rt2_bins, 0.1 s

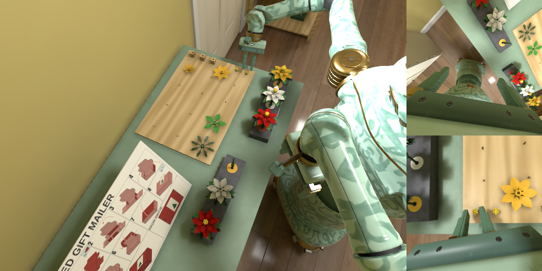R 304 -558 787, 24 44 -87, 87 -48 0, 24. L 411 28 1071, 0 0 -100, 0 -100 0, 110. Base. Camera 658 184 1696, -7 -45 -89, -97 24 -4

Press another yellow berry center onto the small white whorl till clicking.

0 128 129 124 128 128 128 199 128 128 128 128 128 128 0 128 128 128
